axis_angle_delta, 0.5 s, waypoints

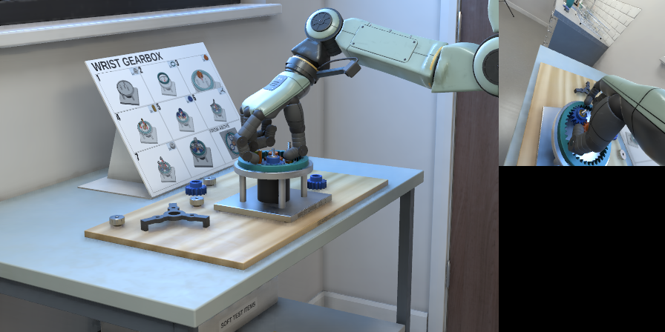R 461 149 101, 1 5 -100, 38 92 5, 31, tips 22 23 129, 22 92 130, 8 53 82, -14 50 74. Camera -422 1288 451, 62 -75 -24, -78 -63 -2

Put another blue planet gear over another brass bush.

position: 3.4 0.0 4.5; rotation: -0.73 -0.28 0.62 0.7; gripper: 3.0; thumb: 0.0 0.0 0.0; index: 0.1 -0.2 0.0; middle: 0.0 -0.1 0.7; ring: 0.1 -0.1 0.6
